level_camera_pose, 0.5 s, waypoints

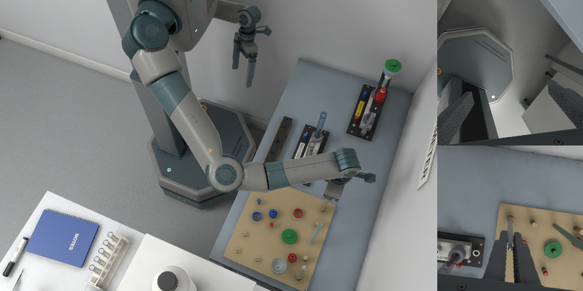R 288 1377 494, 0 100 0, -41 0 -91, 10. L 6 1472 1059, -13 92 -36, 38 -29 -88, 128. Base. Camera 2309, -5 89 45, 100 6 0
R572844374500600500459500409010 L501868515487592464538471412128 B500500500

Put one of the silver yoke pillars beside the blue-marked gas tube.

R575829384501600500459500409000
